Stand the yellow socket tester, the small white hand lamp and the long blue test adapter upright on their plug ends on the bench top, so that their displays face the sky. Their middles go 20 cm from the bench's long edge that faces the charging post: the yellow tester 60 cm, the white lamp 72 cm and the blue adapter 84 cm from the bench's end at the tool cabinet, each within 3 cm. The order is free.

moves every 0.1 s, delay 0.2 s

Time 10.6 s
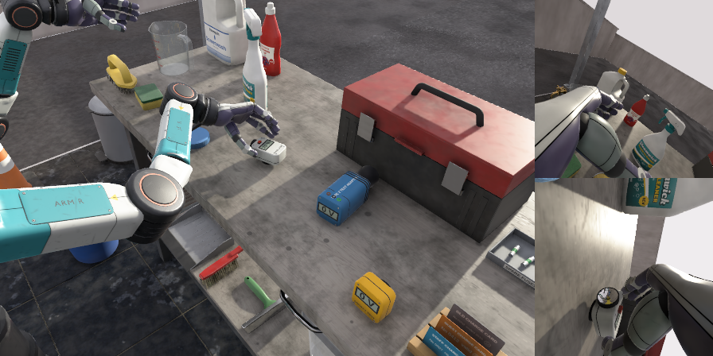C541 R498654458571559461553492584071t515504622i521590623m504590623r487588619l473586605e452626374 L418595502593537495494502400093t515510622i521397619m504395623r487394619l472398598e325645465

R505493482517505497500t500490500i500509498m500510500r500511500l500508496
R506494480517506498500m500507500r500506500l499508496
R507494478517506499500r500504500l499506497
R507494475517506499500
R508494472517507499500e507508472
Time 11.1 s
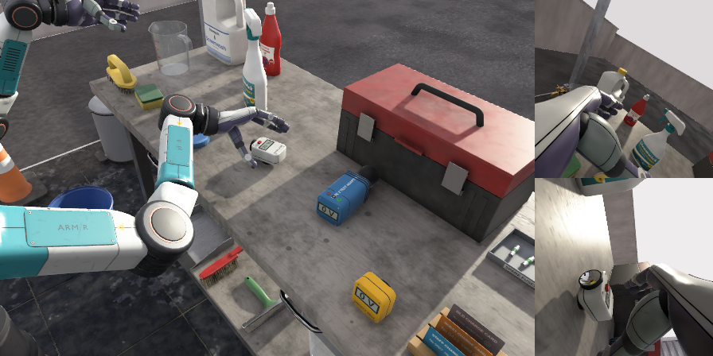C541 R501651449569567475560465572093t515490622i521603619m504604623r488604620l472599600e456632362 L418595502593537495494502400093t515510622i521397619m504395623r487394619l472398598e325645465

R510494469516508499500
R511494467516508500500
R511495464516508500500
R512494462516508501500
R512494460516508501500
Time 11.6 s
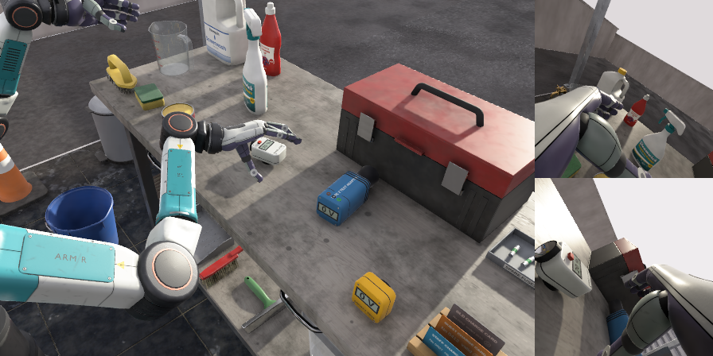C541 R506648433567573488568445548093t515489622i521603619m504605623r488606620l472601598e460638346 L418595502593537495494502400093t515510622i521397619m504395623r487394619l472398598e325645465

R513494458516509501500e502504464
R513494457515509501500e502502464
R514494456515509502500e499502464
R514495455515510502500e497501464
R514495455515510502500e496499465
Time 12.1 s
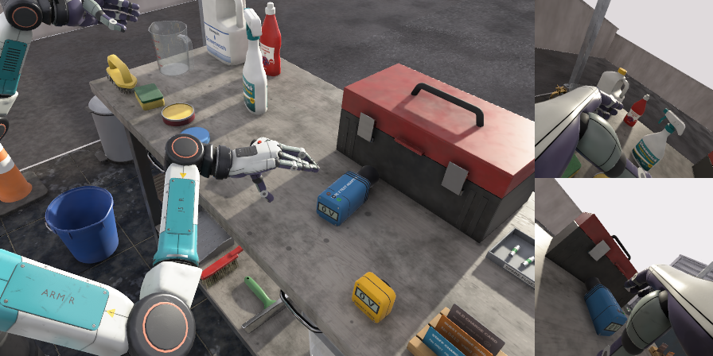C541 R513645411565576501575437518093t515489622i521603619m504605623r488606620l472601598e461641326 L418595502593537495494502400093t515510622i521397619m504395623r487394619l472398598e325645465

R514496455515510502500e495499465
R515496455515510503500e495497465
R515496456515509503500
R514495457515509503500
R513496458515510503500
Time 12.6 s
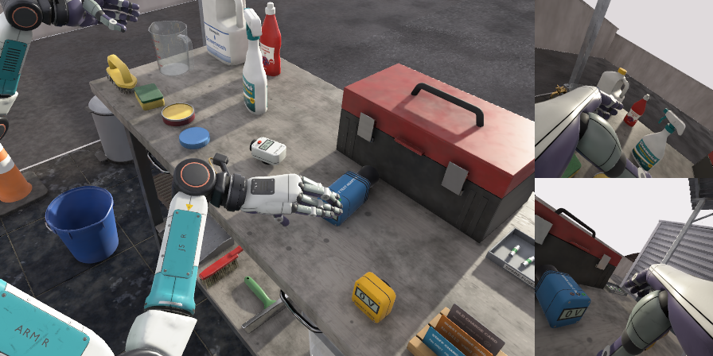C541 R521642386562578512579440485093t515489622i521603619m504605623r488606620l472601598e458641306 L418595502593537495494502400093t515510622i521397619m504395623r487394619l472398598e325645465

R513497460515510503500
R512498462515510504500e493493475
R512499465515510504500e494492478
R511499468514510504500
R510500471514509505500
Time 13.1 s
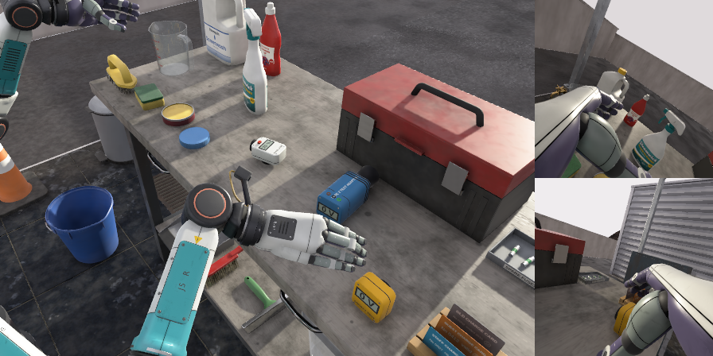C541 R529641365559577524577454455093t515489622i521603619m504605623r488606620l472601598e454638290 L418595502593537495494502400093t515510622i521397619m504395623r487394619l472398598e325645465

R509501473515509505500
R509502476515509505500
R508502480515508505500
R507503484515508505500e494503496
R507506486514508506500
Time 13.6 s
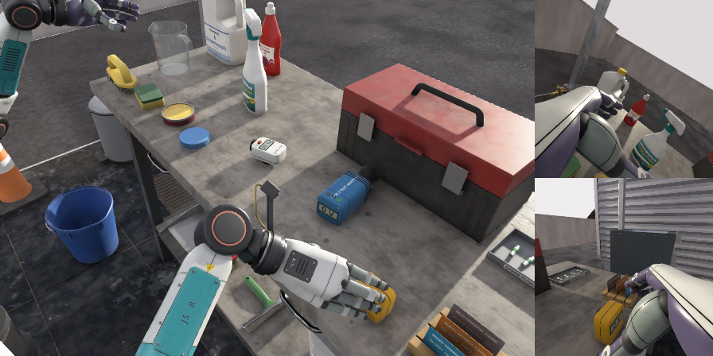C541 R534642350557574536571478433093t515489622i521603619m504605623r488606620l472601598e450637282 L418595502593537495494502400093t515510622i521397619m504395623r487394619l472398598e325645465

R507509490511506505500
R506510494508504504500
R503506497505502502500
hold
R500500500
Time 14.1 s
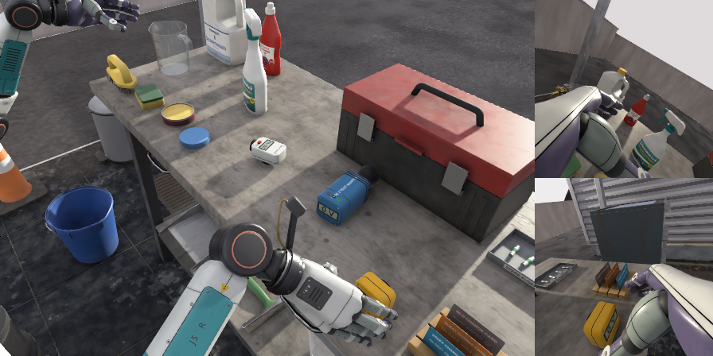C541 R538645345555570545564500423093t515489622i521603619m504605623r488606620l472601598e447640282 L418595502593537495494502400093t515510622i521397619m504395623r487394619l472398598e325645465

hold
hold
hold
R505506505t500504500i500497501m500497500r500496500l500498501
R511514509t500508500i500494502m500494500r500493500l500495503
R513518512t500510500i500491503m500491500r500490500l500493504
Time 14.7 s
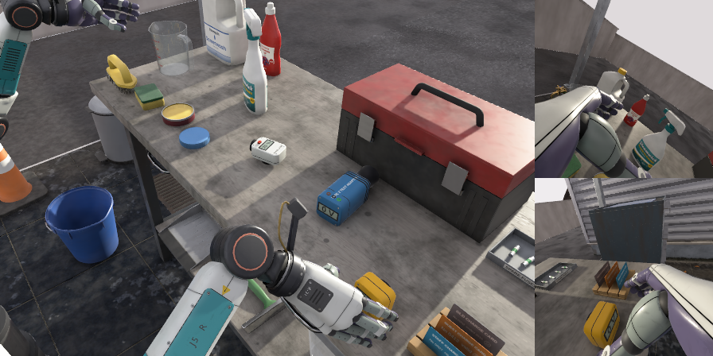C541 R538646345555570546564500423093t515490622i521603619m504604623r488606620l472601598e446640282 L418595502593537495494502400093t515510622i521397619m504395623r487394619l472398598e325645465

R513517512t500510500i500490503m500489500r500490499l500493503
R511514510t500510500i500490502m500489500r500490500l501493503
R509511507t500511500i500490501m500489500r500490500l501493503
R506506504t500510500i500489501m500490500r500489500l500494502
R502503502t500508500i500495500m500495500r500496500l500493502
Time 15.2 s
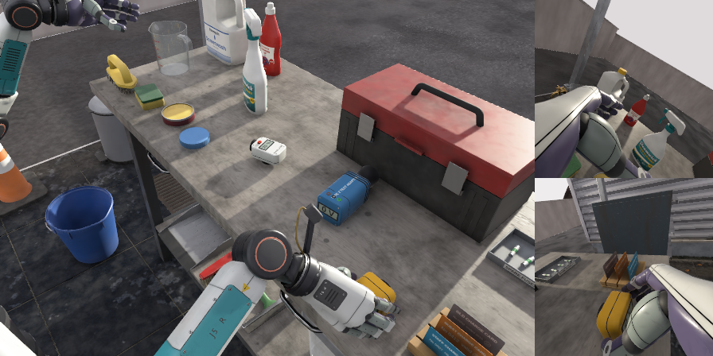C541 R545655351555570546564500423070t515505622i521589623m504590623r488590620l472591603e448644290 L418595502593537495494502400093t515510622i521397619m504395623r487394619l472398598e325645465

Rt500497500i500501500m500495500r500496500l500497501
Rt500506499i499495500m500497499r500496500l500497501
Rt502530494i499482499m501491498l500496501
Rt504550483i499472496m501486496r500493499
R500497500t505553479i499470495m501484496r500492499e502497498
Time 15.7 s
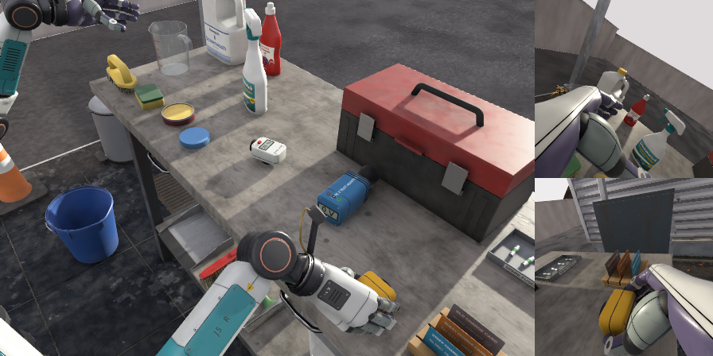C541 R546656352555570546564500423059t515509622i521583623m504582623r488582620l472584606e449644292 L418595502593537495494502400093t515510622i521397619m504395623r487394619l472398598e325645465

R500493499t505554477i500466493m500480496r500491499e504495497
R500487499t504552478i500468494m500481496l500496501
R500483500t503549481i500470495m500482497r501493499l500495501
R500479500t502543485i499474496m501484497
R499480499t500535490i500479498m501487498r500495500
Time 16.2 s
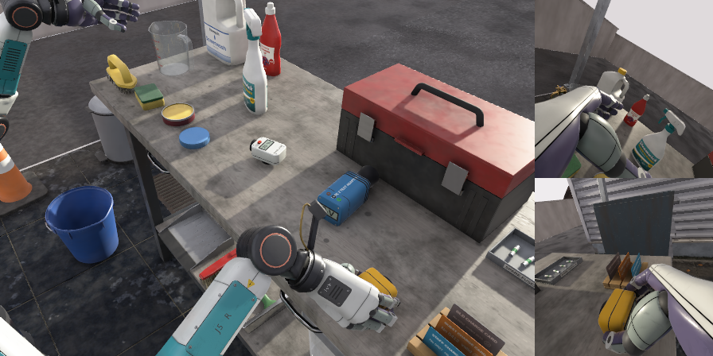C541 R546653352555570546564500423055t516511623i521582623m504581623r487581619l472578607e450643291 L418595502593537495494502400093t515510622i521397619m504395623r487394619l472398598e325645465

R499487499t499526493i500484498m500490498r500496500
Rt498518496i500488500m500492499r500497500
Rt497513497i500491500m500493499r500498500
Rt497509498i500492500m500494499r500499500
R500498501499500500500t498513497i500490499m500493499r500498500
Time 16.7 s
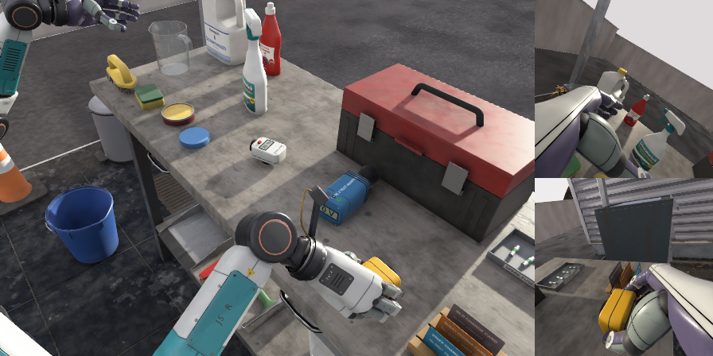C541 R546646352555570546564500423057t516511623i521583623m504582623r487582620l472576608e452641291 L418595502593537495494502400093t515510622i521397619m504395623r487394619l472398598e325645465

R499491503495498498500t500521495i500487499m500491498
R498483507491496496500t501527494i500484499m500489498r501496499
R496482510487494496500t500526494
R495485512484493496500t500525494i500485499
R495487514483492495500r500496500e510488502
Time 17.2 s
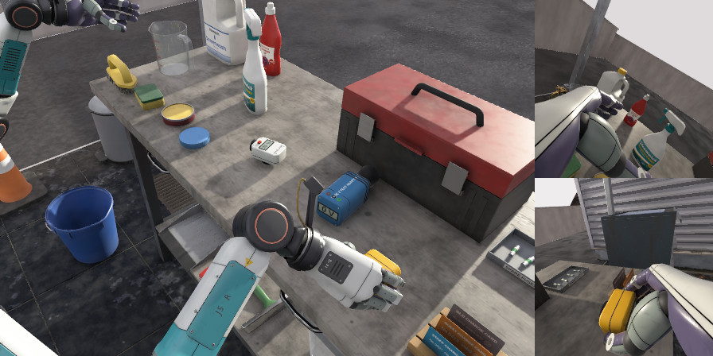C541 R546642354556572541567490426057t515510623i521582623m504582623r488582619l472576608e454640292 L418595502593537495494502400093t515510622i521397619m504395623r487394619l472398598e325645465

R495488516483492495500e510489503
R494488518484492496500
R493490522484491497500
R492490524484490498500
R491491526484490498500
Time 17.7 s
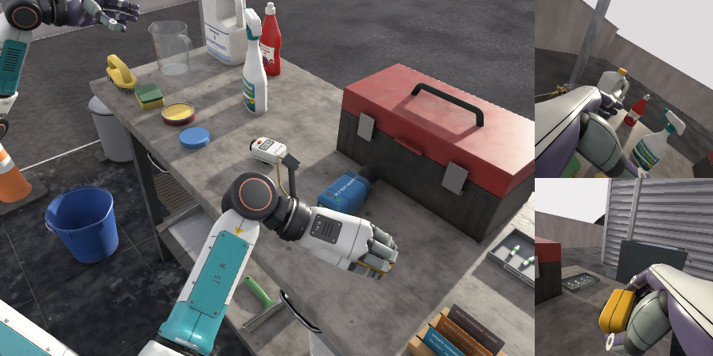C541 R543635362557578525575463444056t514510623i521582623m504582623r488582619l472576608e459634294 L418595502593537495494502400093t515510622i521397619m504395623r487394619l472398598e325645465

R490492528484490498500
R490494530484489499500
R489495532484489499500e510494519
R489496534484489499500e509494521
R489497535485489499500e508496523
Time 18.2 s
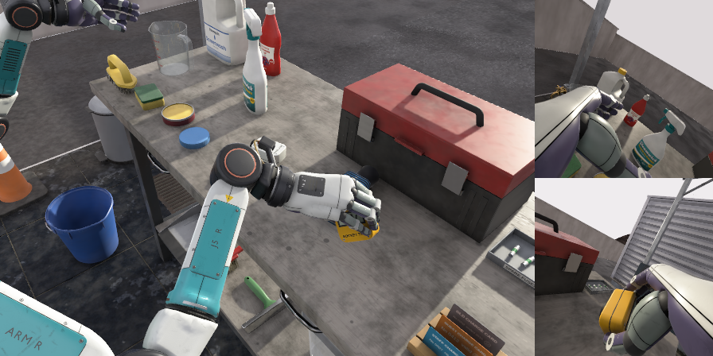C541 R538632377556582511581448474056t514510623i521582623m504582623r488582619l472576608e464632303 L418595502593537495494502400093t515510622i521397619m504395623r487394619l472398598e325645465

R488499535485489500500e507497524
R487502535484489501500e506497525
R488502536484489501500e505496526
R488504536485489501500e504496526
R488506535485489501500e504496526
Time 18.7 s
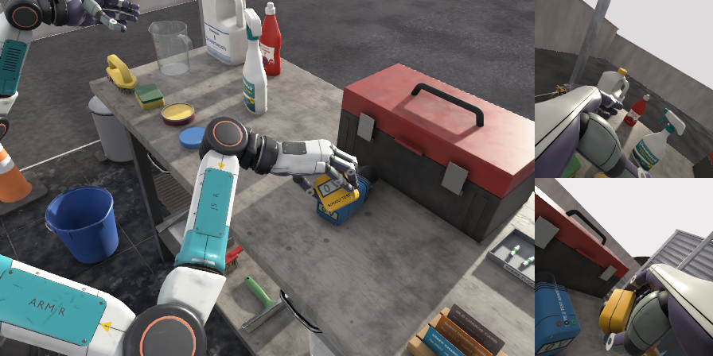C541 R531632396556583497583445508056t515510623i521582623m504582623r488582619l472576608e468630316 L418595502593537495494502400093t515510622i521397619m504395623r487394619l472398598e325645465

R488507534485489501500e503496525
R489508532485489502500e502495525
R490509531484489502500
R490512529484489502500
R491513527485490503500
